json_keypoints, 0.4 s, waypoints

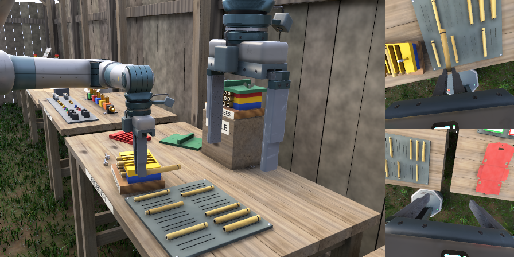R 482 -362 321, 0 0 -100, 0 -100 0, 128. L 480 61 120, 0 0 -100, -8 -100 0, 15. Base. Camera 159 -754 495, 49 82 -28, 86 -51 2
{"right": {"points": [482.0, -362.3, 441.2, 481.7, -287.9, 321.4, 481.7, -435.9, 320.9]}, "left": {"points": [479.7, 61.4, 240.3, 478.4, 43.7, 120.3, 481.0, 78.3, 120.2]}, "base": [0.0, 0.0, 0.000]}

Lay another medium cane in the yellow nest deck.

{"right": {"points": [481.7, -361.2, 441.6, 481.6, -287.1, 321.7, 481.6, -435.1, 321.5]}, "left": {"points": [478.7, 245.1, 260.1, 476.4, 230.6, 140.0, 481.4, 259.8, 140.1]}}
